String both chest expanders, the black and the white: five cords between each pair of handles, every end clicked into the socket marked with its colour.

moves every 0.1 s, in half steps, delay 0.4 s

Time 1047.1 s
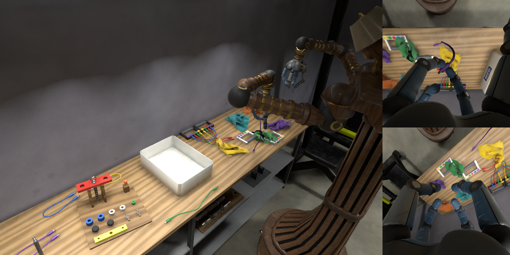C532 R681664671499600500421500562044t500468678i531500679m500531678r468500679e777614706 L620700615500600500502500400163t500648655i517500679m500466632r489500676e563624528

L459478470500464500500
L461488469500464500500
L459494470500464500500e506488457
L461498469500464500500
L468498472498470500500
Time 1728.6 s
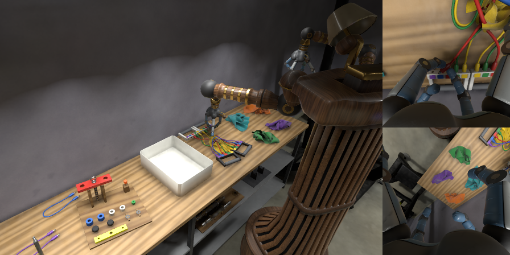C532 R694654693500600500431500572163t500352655i580500679m500535632r420500679e796605678 L556771691500600500493500400163t500648655i515500678m500466632r485500678e535649601

L495498505501504504500
L491498507501506506500
L489498510501506510500
L487500510503508510500
L487500510503508510500
L487500510501508510500
L487498510501508510500
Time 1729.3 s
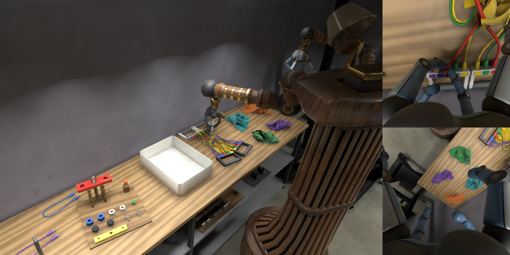C532 R694654693500600500431500572163t500352655i580500679m500535632r420500679e796605678 L554771692497600501490500401163t500648655i515500678m500466632r485500678e535649602

L487500510503508510500
L487500510504508512500
L487502508501508510500
L489504508501506508500
L497508505501504506500
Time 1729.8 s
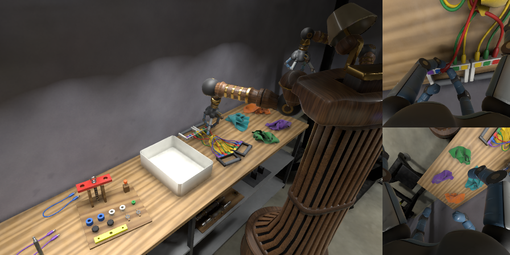C532 R694654693500600500431500572163t500352655i580500679m500535632r420500679e796605678 L550772695488599503482501402163t500648655i515500678m500466632r485500678e537648605

L502510500e508510511
L502506498e505508507
L500500498e505502507
hold
hold
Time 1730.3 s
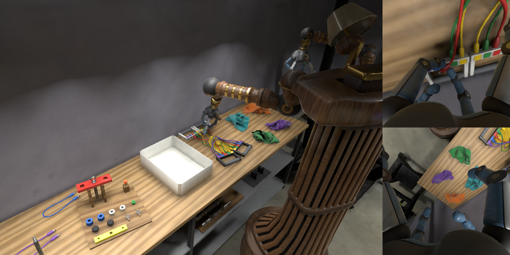C532 R694654693500600500431500572163t500352655i580500679m500535632r420500679e796605678 L547773698481598505476501403163t500648655i515500678m500466632r485500678e538648608

hold
hold
hold
L504502499500502500500
L504504501
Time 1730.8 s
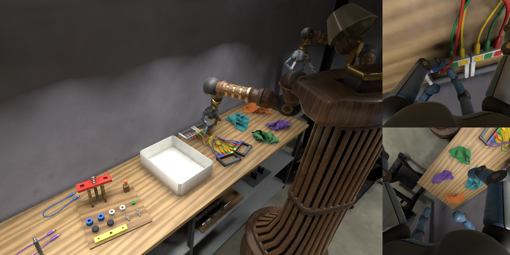C532 R694654693500600500431500572163t500352655i580500679m500535632r420500679e796605678 L546774698481598505476501403163t500648655i515500678m500466632r485500678e539648608

L504506501501502504500
L502504500
L504504497501500504500
L502506498501500504500
L502508498501500504500
L502508498501500504500
hold
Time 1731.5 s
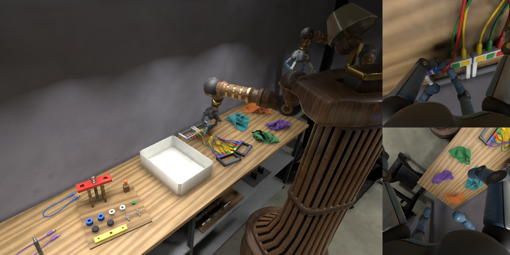C532 R694654693500600500431500572163t500352655i580500679m500535632r420500679e796605678 L547776698479598506474500403163t500648655i515500678m500466632r485500678e539649609

Li496500498
hold
hold
L502500498
L502494498
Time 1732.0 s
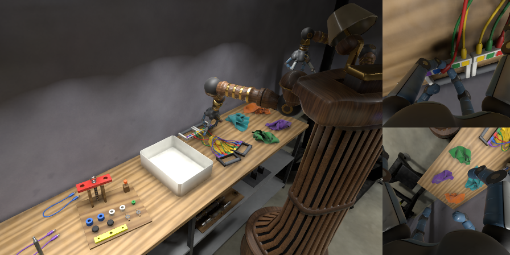C532 R695654693499600500431500572163t500352655i580500679m500535632r420500679e796605678 L547776698476597506475500403163t500648655i514500677m500466632r485501678e540649610

L502490498
L502488498
L501490496
hold
hold
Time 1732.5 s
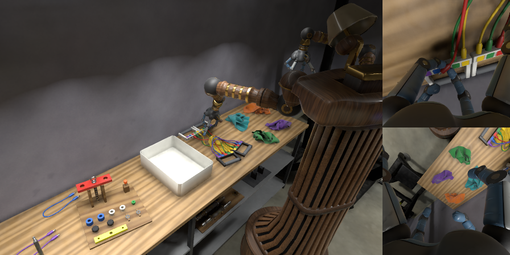C532 R694655693500600500431500572163t500352655i580500679m500535632r420500679e796605678 L547776698476597506475500403163t500648655i515500678m500466632r485500678e540649610

L502498500
hold
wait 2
Li484500490r516500490
hold
hold
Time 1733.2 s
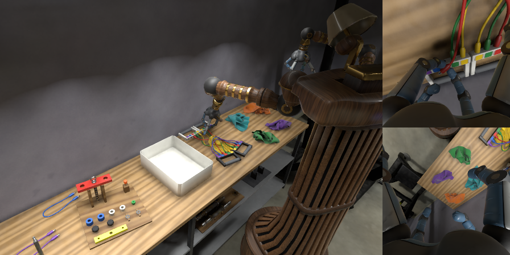C532 R694654693500600500431500572163t500352655i580500679m500535632r420500679e796605678 L547775698476597506475500403163t500648655i515500678m500466632r485500678e540648610

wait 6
L503498495500490498500
L507498493500480498500
L511496490502472498500e508506513
L513496490502466498500e508506511
L512496488501464496500e505508505
L514496488501464496500
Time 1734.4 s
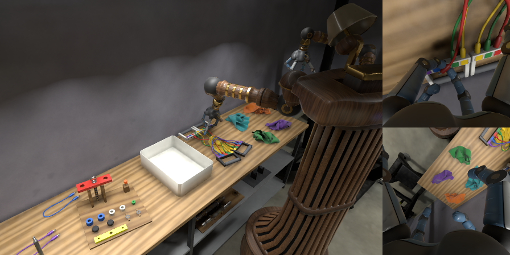C532 R694654693500600500431500572163t500352655i580500679m500535632r420500679e796605678 L547775698477597505478500403163t500648655i515500677m500466632r486500677e540648610

L512496488499464496500
L512498488499464496500
L512496488502464498500
L512496488502464498500e502510502
L512498486501464496500e502506502
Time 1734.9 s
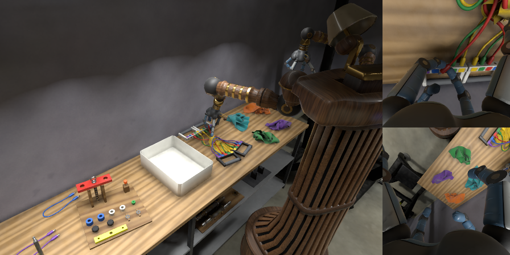C532 R694654693500600500431500572163t500352655i580500679m500535632r420500679e796605678 L551774695479598499513501401163t500648655i515500677m500466632r486500677e540649611

L512498486501464496500e502506502
L512496488499464496500
L512500488499466496500
L511512490502474498500
L507524493502484498500
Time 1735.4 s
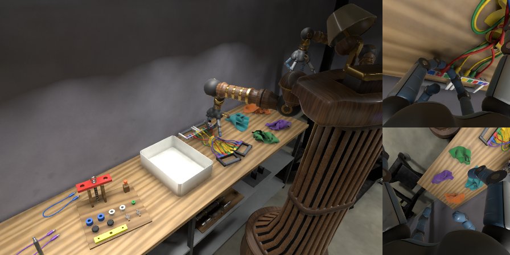C532 R694654693500600500431500572163t500352655i580500679m500535632r420500679e796605678 L553774692483598494544501410163t500648655i515500677m500466632r486500677e540651610

L503526495500492498500
L502522498
L502512498
hold
hold
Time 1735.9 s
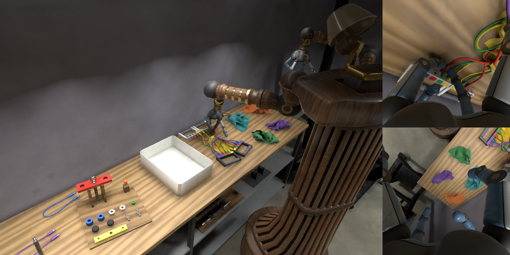C532 R694654693500600500431500572163t500352655i580500679m500535632r420500679e796605678 L556777689489599490567500425163t500648655i515500677m500466632r486500677e540654609

hold
hold
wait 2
L498498502499496504500
L495500507495490509500
L494502511493488509500e528506540
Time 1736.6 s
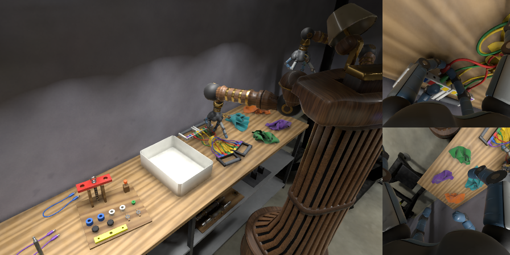C532 R694654693500600500431500572163t500352655i580500679m500535632r420500679e796605678 L556780689489599490567500426163t500648655i515500677m500466632r486500677e540657609

L492504513491488509500
L492500511
L495498507499498504500
L496498501
hold
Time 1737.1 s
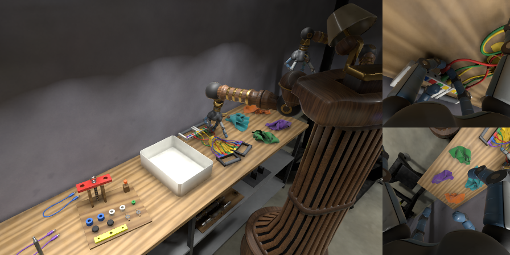C532 R694655693500600500431500572163t500352655i580500679m500535632r420500679e796605678 L555781691485598485573501431163t500648655i515500677m500466632r486500677e543657614

hold
hold
hold
L502498498
hold
hold
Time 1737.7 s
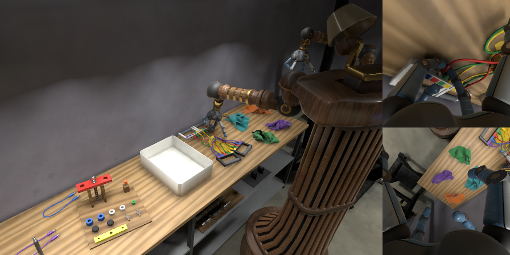C532 R694654693500600500431500572163t500352655i580500679m500535632r420500679e796605677 L553781693483597483574501433163t500648655i515500677m500466632r486500677e546658617

L500498498502496500500
L500500498502494502500
hold
L502498500500498500500
hold
L502498498
hold
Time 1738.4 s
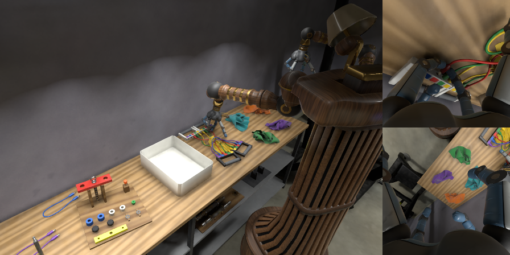C532 R694654693500600500431500572163t500352655i580500679m500535632r420500679e796605677 L553782693483597483576502435163t500648655i515500677m500466632r486500677e546658617

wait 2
L500498500
L498498500
L498498500
L498498500
L498498502
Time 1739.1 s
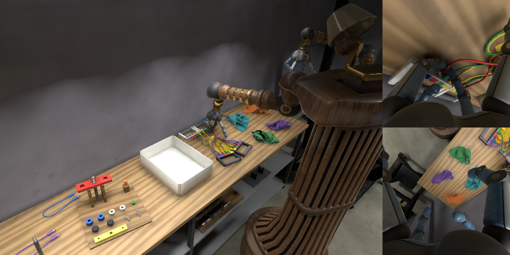C532 R694654693500600500431500572163t500352655i580500679m500535632r420500679e796605678 L553782693483597483576502435163t500648655i515500677m500466632r486500677e546658617

L498498502
hold
L498498500
hold
hold
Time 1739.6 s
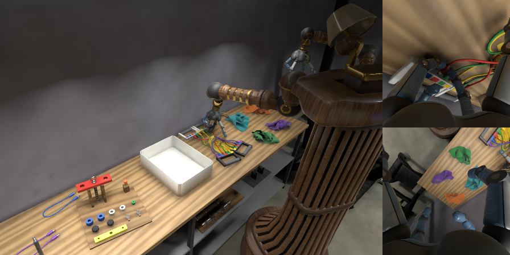C532 R695654693500600500431500572163t500352655i580500679m500535632r420500679e796605678 L552782693483597483576502435163t500648655i515501677m500466632r486501677e546659617

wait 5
L496498503500498500500
L493498507500494500500
L493498507
L495498505
hold
